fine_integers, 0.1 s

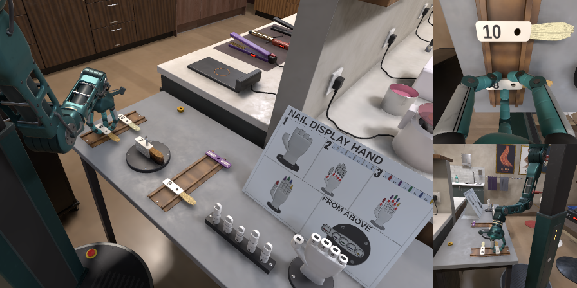R 1 399 22, 0 0 -100, 48 -88 0, 22, tips 0 -15 152, 13 7 153, -24 14 154. Base. Camera 495 -368 701, -8 75 -66, 98 17 8
70,39948,2173,30415,7700,-7,2189,0,-1499,15229,1285,742,15276,-2417,1395,15385,0,0,0

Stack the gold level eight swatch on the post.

117,39952,3613,30420,7704,-8,723,0,-1188,15070,951,551,15148,-605,367,14598,-1,-2,-2
